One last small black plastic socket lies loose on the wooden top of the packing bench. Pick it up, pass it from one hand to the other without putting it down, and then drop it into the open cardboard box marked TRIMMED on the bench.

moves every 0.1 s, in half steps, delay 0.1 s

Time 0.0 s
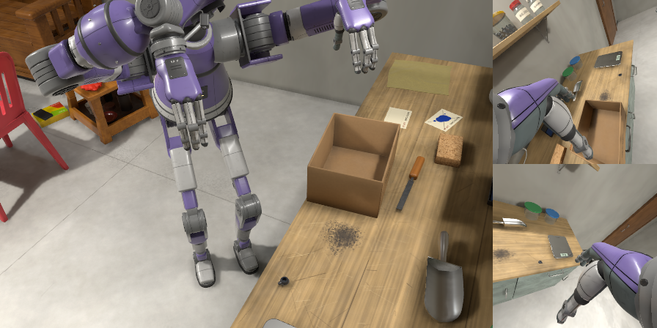C540 R464630434500600500530500405096t515488623i521606624m504606625r487607622e389614468 L547627489500600500470500595096t515512623i521394624m504394625r487393622e572626561

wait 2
Ri501500500r500489501
Ri502500500m501500500r500458494
Ri502500500m502500500r502437467
Rm502500500r503450448
Rr502478458
Rr501496480
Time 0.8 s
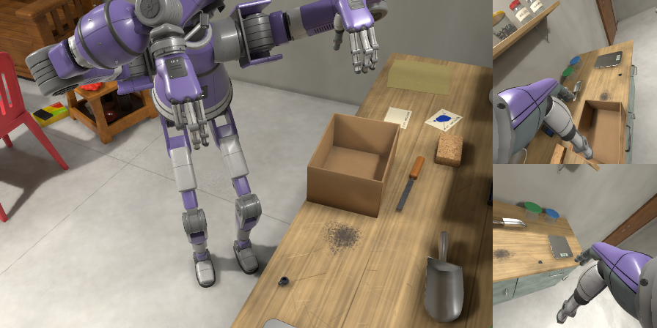C540 R464630434500600500530500405096t515488623i523605624m506606625r489543590e389614468 L547627489500600500470500595096t515512623i521394624m504394625r487393622e572626561

Rr500499493
Rr500500495
Rr500501496 Lm500502500
Li498500500m500519499r500511501
Li496500500m500544485r500542494
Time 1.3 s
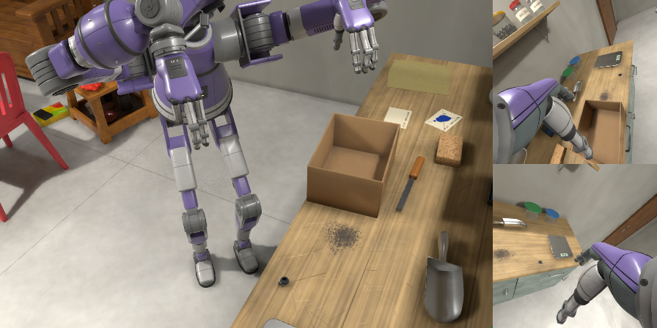C540 R464630434500600500530500405096t515488623i523606624m506606625r490540567e389614468 L547627489500600500470500595096t515512623i521394624m504394625r487393622e572626561

Li495500500m501555462r502563467
Lm502540457r503550448
Li498500500m502517469r503523456
Lr501504479
Lm500501494r500500492
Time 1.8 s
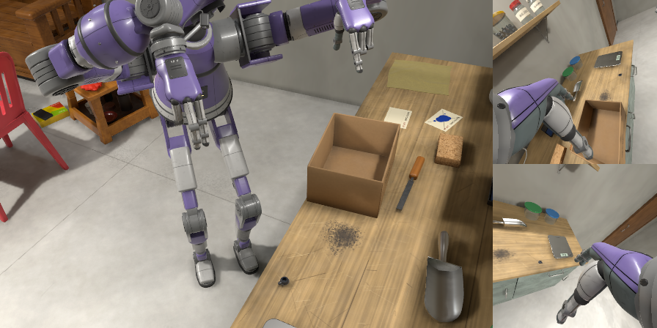C540 R464630434500600500530500405096t515488623i523606624m506606625r490540566e389614468 L547627489500600500470500595072t515512623i516396624m506456582r490460574e572626561

Ri500498501 Li500501500m500500496
R509510493500498500500t500506501i500491501m500494500 Lt500494501i500506501m500500497
R522528483500496500500t500511501i500486501m500488500 Lt500489501i500511501
R536548469500496500500t500511501i501488500m500488500 Lt500488501
R549564457500494500500t500512500i501490500m500488500 Lt500494500i500507500
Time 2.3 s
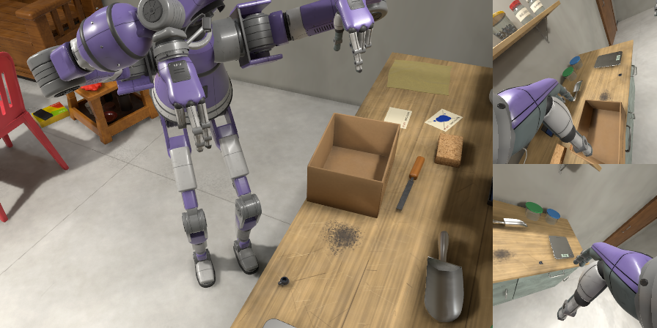C540 R466632433500600500531500405089t515494624i523596626m506600625r490540566e390615467 L547627489500600500470500595062t515506624i516402625m506456575r490460567e572626561

R554572452500494500500t500513500i500489500m500488500 Lt500494500i500506500
R558576450500494500500t500513500i500489500m500488500 Li500506501
R556574450498494500500t500513500i500489500m500488500 Lt500487501i500513501m500500497r500499498
R558574452498494498500t500510500i500495500m500493500 Lt500498500i499500500m500500499r500499500
R558576452498494498500t500503500i500496500m500495500 Lm500500501
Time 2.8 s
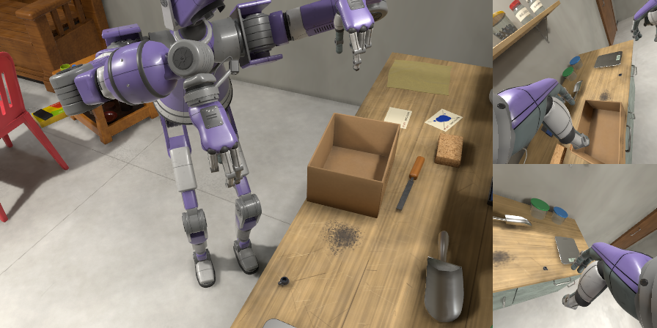C540 R480651420499600501536501407052t515513624i524579626m506581625r490540566e401624463 L547627489500600500470500595045t515495625i516414626m506456574r490460566e572626561

R556574452500494498500t500502500m500496500 Lr500500501
R556576450500494500500t500501500i500497500m500498500 Li500498500m500500501
R554576452498494500500t501510499i499494499m500495499r500500498
R552580455498494498500t500501500i500499500m500499500r500500499
R549582457498494498500i500502500r500500501
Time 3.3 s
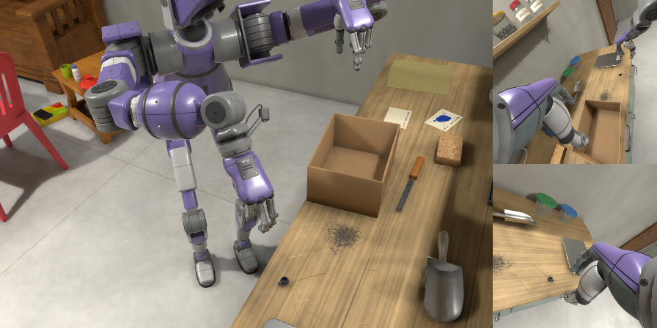C540 R494671407499600501541501409038t515520624i524573625m506574625r490540566e417635461 L547627489500600500470500595047t515495624i515411625m506456575r490459566e572626561

R542580464r500500501
R531572474498496500500
R516558486498496500500
R507546493
R502524498
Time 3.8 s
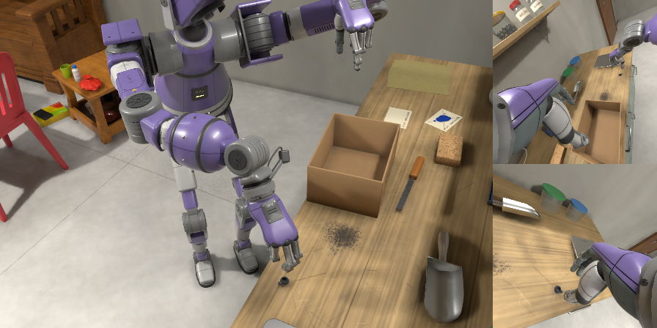C540 R504691399499600500545501411040t515519624i524575625m506574625r490540566e431645464 L547627489500600500470500595047t515495624i515411626m506456575r490459566e572626561

hold
hold
R500500500
hold
R500504500t500503500i500497500m500498500
R500518498t500505500i500498500
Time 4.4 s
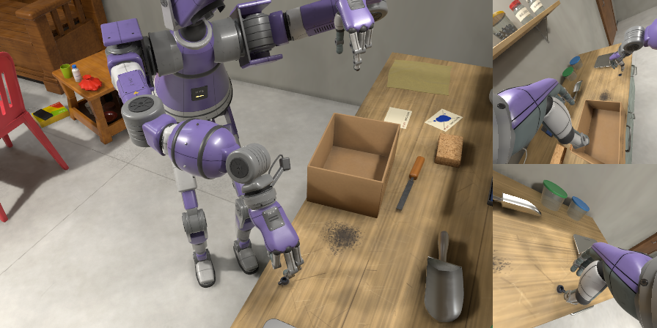C540 R504694399500600500545500411040t515519624i524575625m506574625r490540566e431647464 L547627489500600500470500595047t515495624i515411626m506456575r490459566e572626561

R500532498t501512498i500495499m500495499r500500498
R500538498t500503500i500498500m500498500r500500499
R500538498t500498500m501500500r500500501
R500538498500498498500t499495501r500500501
R500538500m500501500
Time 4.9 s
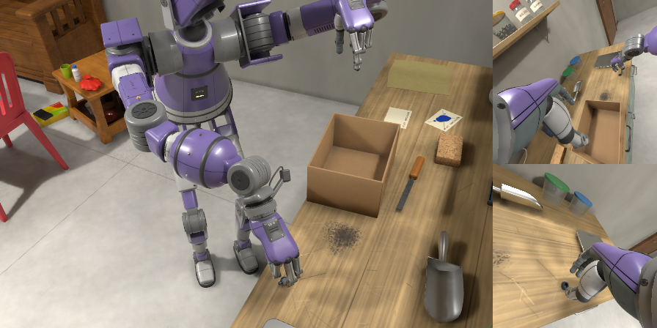C540 R504702399500600500545500411031t515524624i524571625m506571625r490540566e432651464 L547627489500600500470500595047t515495624i515411626m506456575r490459566e572626561

R500534500
R500526500
R500518500
R500510498
R500506500
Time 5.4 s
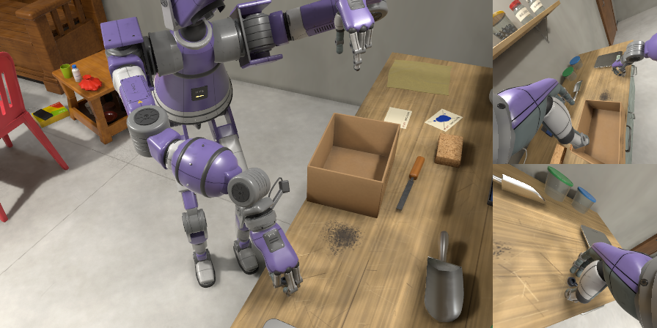C540 R504710398501600500546500411033t515523625i524571625m506571625r490540566e432655465 L547627489500600500470500595047t515495624i515411626m506456575r490459566e572626561

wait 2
Rt501501500i500499500
Rt500505500i500495500m500495500
R500504500i500495500
Rt500505500i500495500m500495500
R500504498t501506500i500495500m500495500
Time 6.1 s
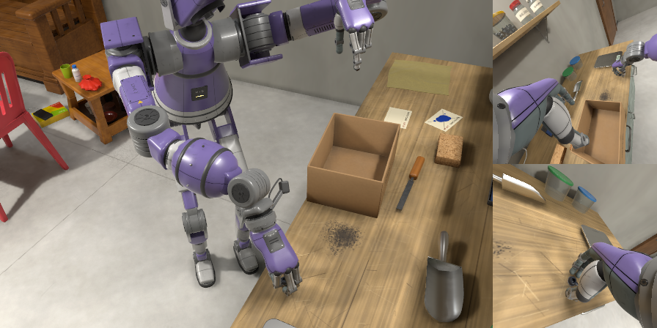C540 R504710399501600500546500411027t514525625i524567625m506568625r490540566e432655465 L547627489500600500470500595047t515495624i515411626m506456575r490459566e572626561

Ri500495500m500495500
Rt500506500i500495500m500495500
Rt500507499i500494500m500495500
Rt500507499i500494500m500495500
Rt500507499i500494500m500495500
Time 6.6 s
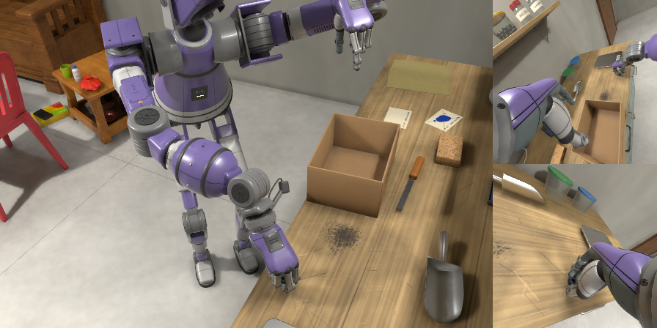C540 R504710399501600500546500411015t515530625i524559626m506560625r490540566e432655465 L547627489500600500470500595047t515495624i515411626m506456575r490459566e572626561

Rt500502499i500499499m500495500
Rt501504499i499497499m500499499 L499502496500502500500t499497500i500502500
R500496500t501509497i499495498m500498498r500500499 L500506486494508501500t499491500i500508500
R500484500502500500500t501513497i499493498m500497498r500500497 L500512474488518502500t500488500i500511500
R500464500507496493500t501514496i499492497m500495497 L502518467484524504500t500489500i500511500
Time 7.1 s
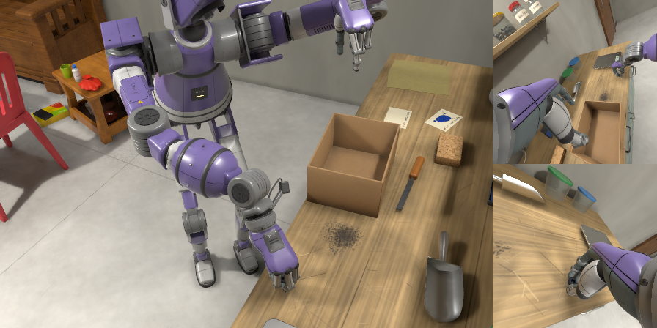C540 R504710399500600500546500411011t515531625i524557626m506557625r490540566e432655465 L547628487500600499473501596042t515492624i515414626m506456575r490459566e573627561

R500446500512494484500m500495498r500500497 L501520466482528504500t500490500i500511500
R503428506515492480500r500500497 L499518464482530504500t500498500i500505500m500500499r500500499
R508418515517490478500 L499518464482530504500t501486498i502515497m500500497r500500497
R516414526519490475500t502512497r500500497 L501520466480528505500t500499500i500502500m500500501r500501500
R521418538521490475500 L499522466480528505500t500495499i500506499m500500501
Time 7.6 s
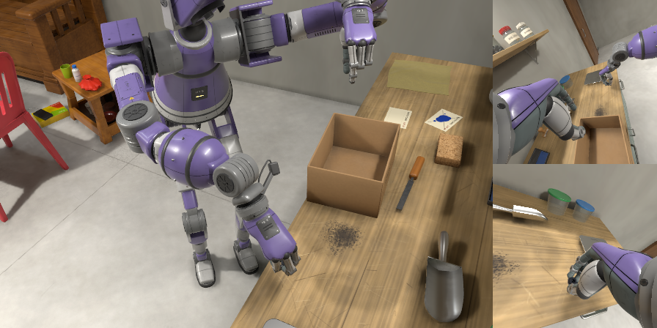C540 R505694400514598511551502414010t514532624i525557626m507557625r490540561e427649463 L547633477494599484498515599020t515478624i515430625m506456573r490459565e574633564

R529422551521490475500r500501497 L499522466480530505500t500504501i499495501r500500501
R536436560519488475500 L499522466482530504500
R541448567519488475500 L499522466482530504500
R544458573521490475500t503513497r500501498 L499522466480530505500t500501500
R546466574521490475500 L497522466480530505500
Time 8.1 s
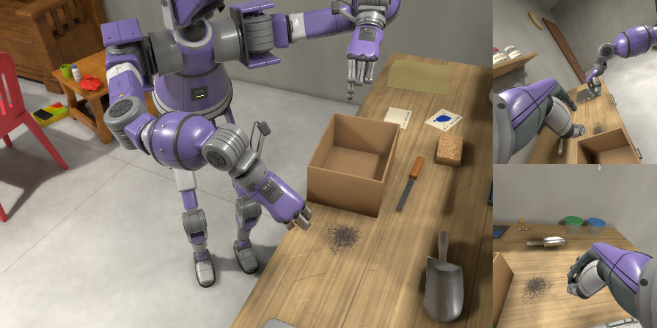C540 R514675415534589530560504420010t514532625i525556626m507557625r490541557e423646462 L546638468484594471523532592020t515477625i515429625m506457574r490460566e575638566

R549468578521490475500 L497524466480530505500
R549470578521490475500 L497526466482530502500
R547472576521490475500 L496528468482528502500
R541476567519488475500 L494528471480528505500e501510478
R536480556519488475500 L492530473482528504500e498512472
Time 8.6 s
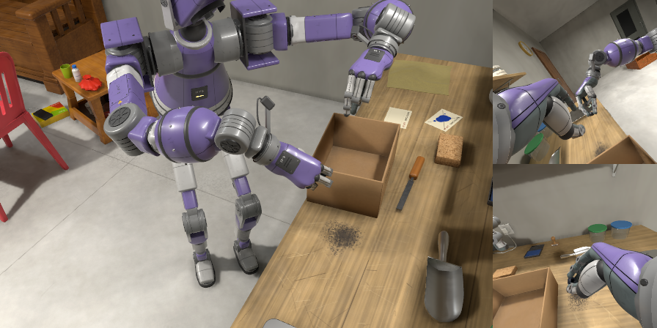C540 R528666436549573548568503427010t515532625i525557626m507557625r490542556e422651462 L545644459471588462545548576020t515478624i515429625m506457574r490460566e575643561

R528486543517492479500 L491532475484524502500
R518492528512494484500 L489534479488518502500
R508496515 L490526485
L491518491
L493508495
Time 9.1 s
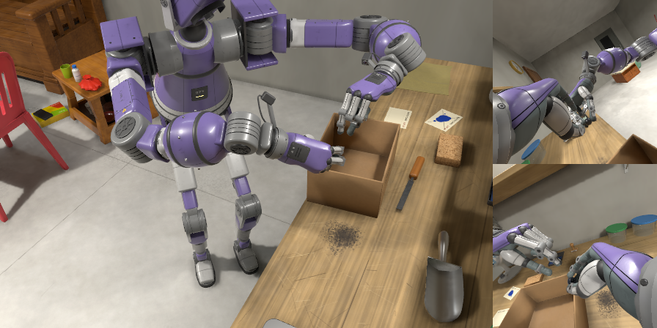C540 R534662446555558560573500432010t515532625i525557626m507557625r490542556e424658463 L542652452461582458556557560020t515478624i515429625m506457574r490460566e574647556

hold
R500500498
hold
L500502500t500497500i500502500
L494510497i500503500
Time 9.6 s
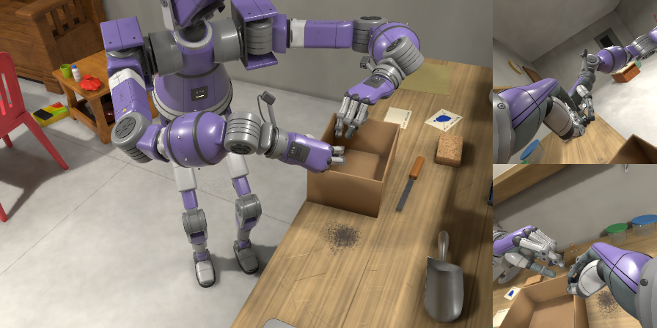C540 R534661446555558560573500432010t515532625i525557626m507557625r490542556e424657463 L541653452461582458556557560020t515478624i515429625m506457574r490460566e574647555

Rt503513496r500501500 L485520494t500492499i500507499m500500498r500500498
L483524492t500499500i500501500m499500500r500500501
L485526490t500496499i500504499m500500499r499500500
L487524490t500502500i500499500m500500501r500500501
L489520491t500499500i500501500
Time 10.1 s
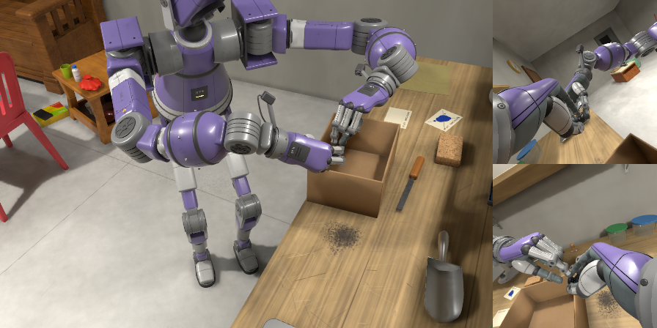C540 R534661446555558560573500432010t515532625i525557626m507557625r490543556e424657463 L538658450461582458556557560013t515472624i515433625m506457573r490460566e574649554

L493514493t500498501i500502501
L495510495
Lt500496500i500504500
Lt499495500i500506500
Lt499495500
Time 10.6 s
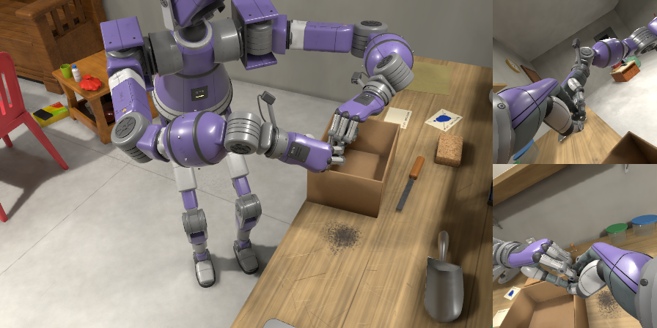C540 R534661446555558560573500432010t515532625i525557626m507557625r490543556e424657463 L536662448461582458556557560009t515470624i516436626m506457574r490460566e574650553

Lt500496500i501505500
Lt500495500i500501500
Lt501497499i501505499
Lt501493497i501509497m500500498r500500499
Lt501490496i502513495m500500497r500500497
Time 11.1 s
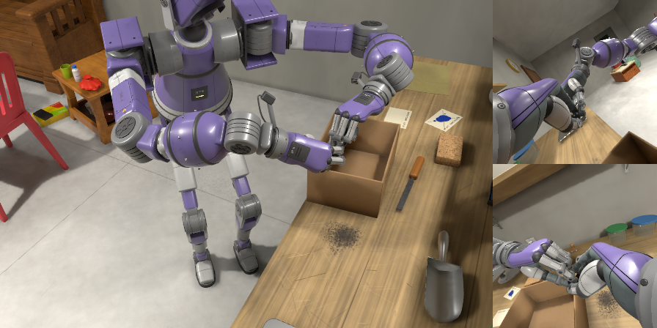C540 R534661446555558560573500432010t515532625i525557626m507557625r490543556e424657463 L536662448461582458556557560002t515465625i516440626m506457574r490460566e574650553

Rt502510497i498494498m499496498 Lt501489496m500500497
R500500500t500503499i499498499m500499499 Lm500500497r500500497
Rt500499500i500501500m500501500 Lm500500497r500500497
Rt500499500i500501500m500502500 Lm500500497
Rt500499500i500502500m500502500 Lm500500497r500500497
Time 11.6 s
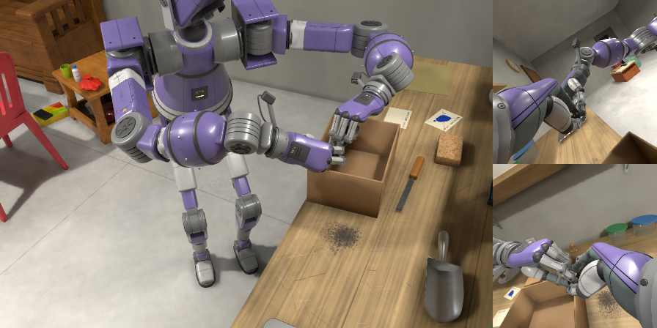C540 R534661446555558560573500432012t515531625i525558626m507558625r490543556e424657463 L536662448461582458556557560001t515465624i516441625m506456569r490460561e574650553

Rt500498500i500502500m500503500
Rt500495499i500507499m500506500r500499502 Lm500500497r500499497
Rt500493499i499509499m500509500r500499505
Rt500496500i499507500r500497506 Lm500500497r500499498
Rt500499500r500498506
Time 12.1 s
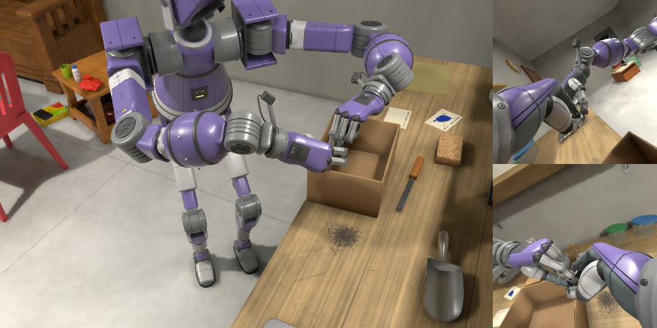C540 R534661446555558560573500432026t515525624i524567625m507566625r490542559e424657463 L536662448461582458556557560001t515465624i516442625m506456565r490459557e574650553

R498502498r500499505 L500498502
R488508489 L507488509i502511497m500499499r500499499
R478512475r500500502 L515478520
R466506460 L525476539
R457494451r500500501 L538484557
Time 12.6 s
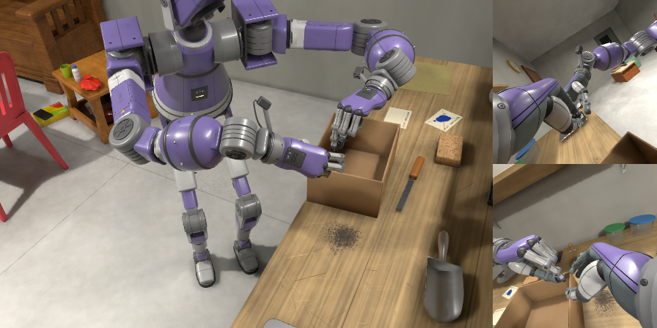C540 R531663443555558560573500432028t515525624i524568626m507568625r490540565e423658463 L538659451461582458556557560002t515465624i516441626m507455563r490458556e574649555

R455478452 L544504573505502495500
R460464455 L545520579511502490500
R469466466 L541538577515500488500
R476472475 L538550572515500488500
R488484487 L528560557515500488500
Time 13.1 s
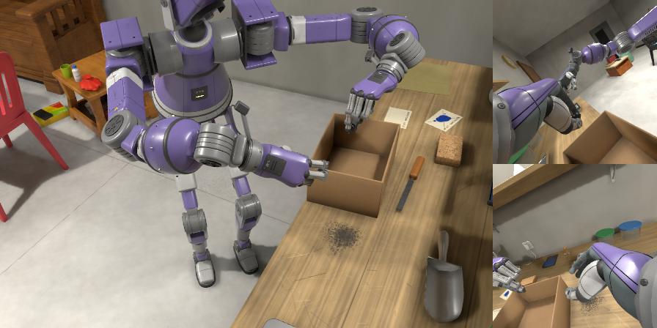C540 R521657432555558560573500432028t515525624i524568626m507568625r490540566e420655461 L550663471467587464559549564002t515465624i517441626m507455563r490457556e575648571

R497496496 L517560534515500488500
L508554515515502488500
L503538504513502490500
R500500500 L500520500507500495500
L500506500
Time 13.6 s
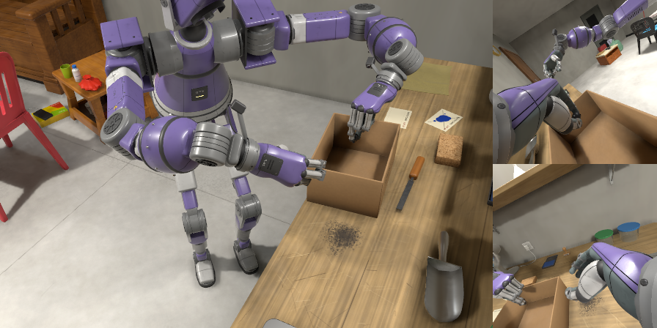C540 R520655431555558560573500432028t515525624i524568626m507568625r490540566e420653461 L553676478476594475564535569002t515465624i517441626m507455563r490457556e575648577

hold
hold
L500520498t502490497i501512496r500499500
L500540498
L500552500500500498500
L500552500t501492498i501509497
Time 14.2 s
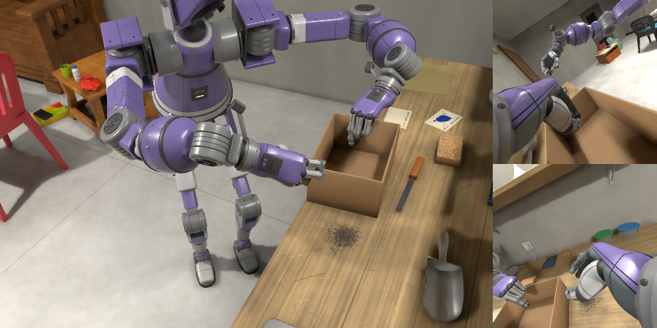C540 R520655431555558560573500432028t515525624i524568626m507568625r490540566e419653461 L553681478476594475564535569002t515465624i516441626m507455563r490457556e575648577

L500544500t501497499i501503499
L500530500t500501500i500499500
L500518500t500501500i500499500
Lt500502500i500498500
Lt500502500i500498500
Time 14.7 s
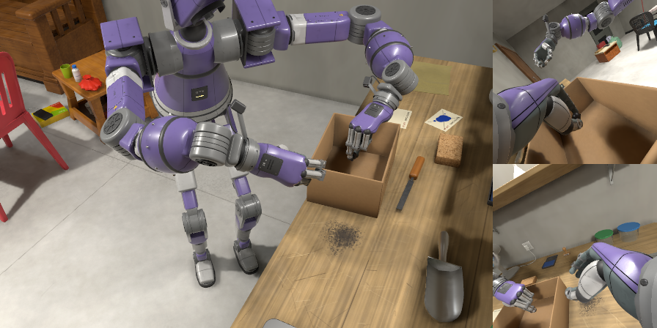C540 R520655431555558560573500432028t515525624i524568626m507568625r490540566e419653461 L553691477477594475564534569004t515466624i516440626m507455563r490457556e574650577

L500496500t500506500i499494500m500500502r500501502
L500480500t500510500i499490500m500500504r500502505
L500462502m500501504r500503507
L503442504m500503505r500502506
L503428504m500502505r500501505
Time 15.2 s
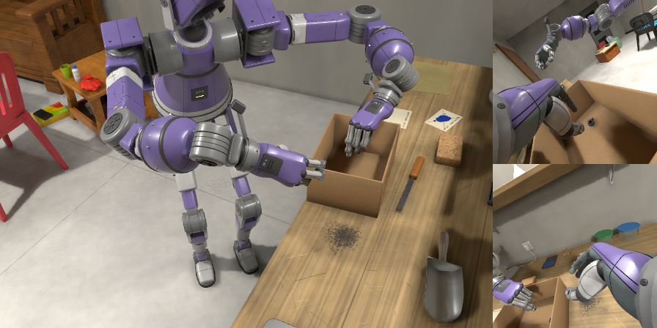C540 R520655431555558560573500432028t515525624i524568626m507568625r490540566e419653461 L553687478477594475564534569018t515476624i515430626m507456566r490459560e574649577

L505424505m500500506
L509426509m500500503r500500502
L514428514m500500502
L514434516m500499502
L512448515
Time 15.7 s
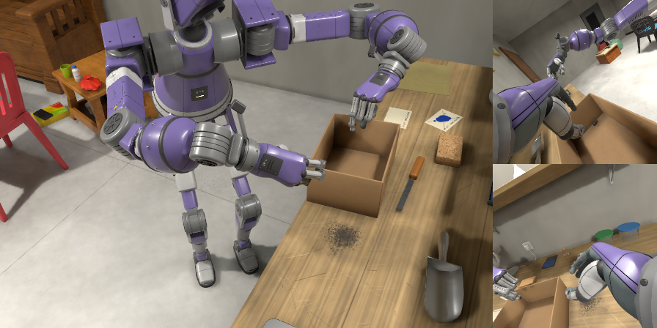C540 R520655431555558560573500432028t515525624i524568626m507568625r490540566e420653461 L555668480477594475564534569020t515478624i515428626m507458573r490460566e574647577

L510466511
L507484505
L502494502
hold
hold
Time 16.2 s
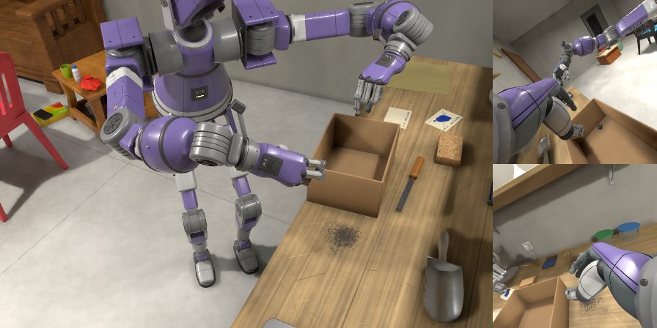C540 R520655431555558560573500432028t515525624i524568626m507568625r490540566e420653461 L558659482477594475564534569020t515478624i515428626m507456574r490460566e574646577

hold
L500500500
hold
hold
hold
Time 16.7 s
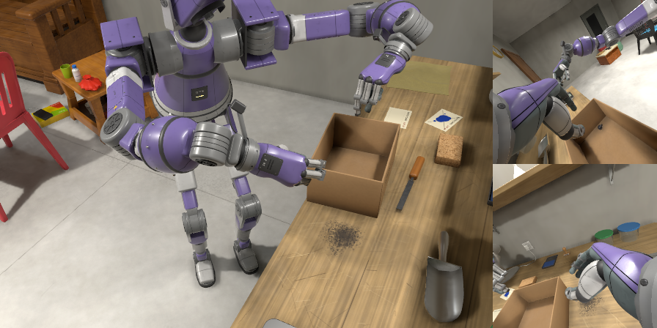C540 R520655431555558560573500432028t515525624i524568626m507568625r490540566e420653461 L558659482477594475564534569020t515478624i515428626m507456574r490460566e574646577

hold
hold
hold
hold
hold
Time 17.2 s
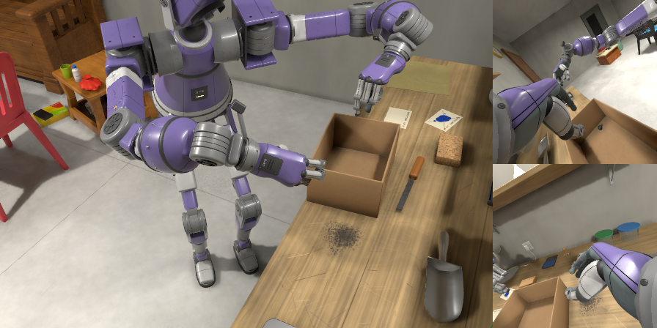C540 R520655431555558560573500432028t515525624i524568626m507568625r490540566e419653461 L558659482477594475564534569020t515478624i515428626m507456574r490460566e574646577

hold
hold
hold
hold
hold
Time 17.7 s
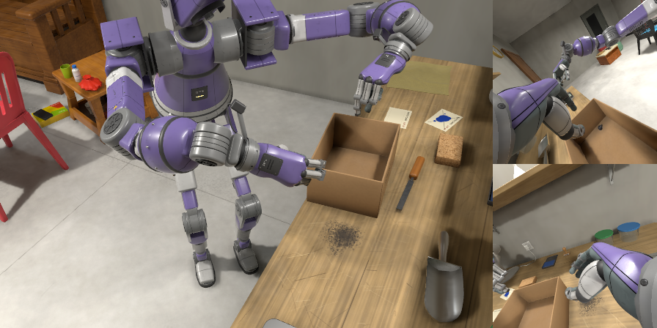C540 R520655431555558560573500432028t515525624i524568626m507568625r490540566e419653461 L558659482477594475564534569020t515478624i515428626m507456574r490460566e574646577

done
